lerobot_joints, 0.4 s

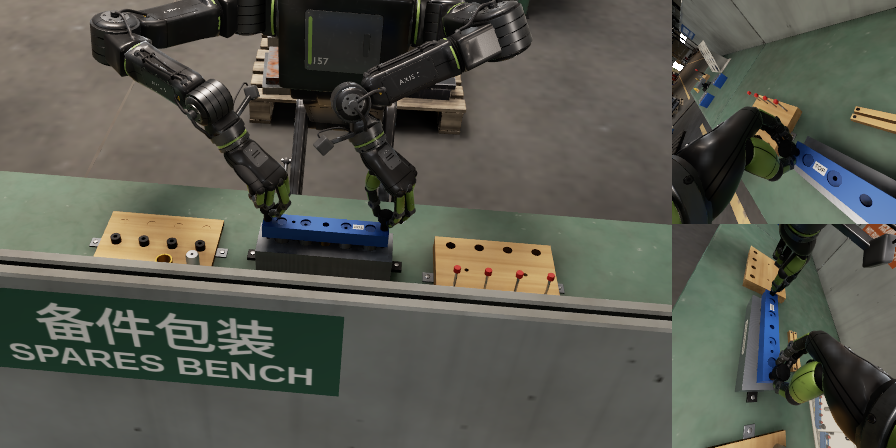R joints 100 44 -96 97 106 -54 -16, 504 -105 938, 0 -1 -100, 42 91 -1, 19, tips 14 30 123, 24 64 125, 6 65 124, -10 41 62, -21 40 56. L joints 118 16 -118 97 88 -93 131, 502 116 938, -1 0 -100, -54 -84 0, 19, tips 16 -29 124, 24 -63 125, 7 -63 125, -10 -40 63, -21 -39 56. Torso joints 334. Base. Camera 1546 74 1869, -73 -3 -68, -8 100 4
{"right_j1.pos": 100.2, "right_j2.pos": 44.1, "right_j3.pos": -96.1, "right_j4.pos": 97.2, "right_j5.pos": 106.2, "right_j6.pos": -54.3, "right_j7.pos": -15.7, "right_grip.pos": 20, "right_thumb_x.pos": 14.0, "right_thumb_y.pos": 30.2, "right_thumb_z.pos": 123.5, "right_index_x.pos": 24.0, "right_index_y.pos": 63.8, "right_index_z.pos": 125.4, "right_middle_x.pos": 6.4, "right_middle_y.pos": 64.7, "right_middle_z.pos": 124.4, "right_ring_x.pos": -9.7, "right_ring_y.pos": 40.6, "right_ring_z.pos": 62.0, "right_little_x.pos": -20.8, "right_little_y.pos": 39.5, "right_little_z.pos": 55.6, "left_j1.pos": 118.1, "left_j2.pos": 15.8, "left_j3.pos": -118.1, "left_j4.pos": 96.7, "left_j5.pos": 87.7, "left_j6.pos": -93.4, "left_j7.pos": 131.2, "left_grip.pos": 20, "left_thumb_x.pos": 15.8, "left_thumb_y.pos": -29.3, "left_thumb_z.pos": 123.8, "left_index_x.pos": 24.4, "left_index_y.pos": -63.2, "left_index_z.pos": 125.0, "left_middle_x.pos": 6.8, "left_middle_y.pos": -63.4, "left_middle_z.pos": 124.9, "left_ring_x.pos": -10.1, "left_ring_y.pos": -40.3, "left_ring_z.pos": 62.7, "left_little_x.pos": -21.0, "left_little_y.pos": -39.4, "left_little_z.pos": 56.4, "t1.pos": 333.6, "forward.pos": 0.0, "left.pos": 0.0, "turn_left.pos": 0.0}

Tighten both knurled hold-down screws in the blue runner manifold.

{"right_j1.pos": 111.4, "right_j2.pos": 42.4, "right_j3.pos": -108.6, "right_j4.pos": 109.8, "right_j5.pos": 77.8, "right_j6.pos": -52.8, "right_j7.pos": 45.0, "right_grip.pos": 5, "right_thumb_x.pos": 18.1, "right_thumb_y.pos": 51.2, "right_thumb_z.pos": 116.6, "right_index_x.pos": 21.8, "right_index_y.pos": 49.9, "right_index_z.pos": 121.4, "right_middle_x.pos": 5.3, "right_middle_y.pos": 54.6, "right_middle_z.pos": 120.6, "right_ring_x.pos": -9.6, "right_ring_y.pos": 40.5, "right_ring_z.pos": 57.5, "right_little_x.pos": -20.6, "right_little_y.pos": 39.7, "right_little_z.pos": 52.7, "left_j1.pos": 120.0, "left_j2.pos": 27.8, "left_j3.pos": -117.8, "left_j4.pos": 109.9, "left_j5.pos": 73.6, "left_j6.pos": -76.4, "left_j7.pos": 104.2, "left_grip.pos": 5, "left_thumb_x.pos": 16.9, "left_thumb_y.pos": -47.9, "left_thumb_z.pos": 118.0, "left_index_x.pos": 22.6, "left_index_y.pos": -52.9, "left_index_z.pos": 122.2, "left_middle_x.pos": 5.7, "left_middle_y.pos": -52.3, "left_middle_z.pos": 120.9, "left_ring_x.pos": -10.1, "left_ring_y.pos": -40.3, "left_ring_z.pos": 58.7, "left_little_x.pos": -20.8, "left_little_y.pos": -39.5, "left_little_z.pos": 53.2, "t1.pos": 332.2, "forward.pos": 0.2, "left.pos": 0.0, "turn_left.pos": 0.0}
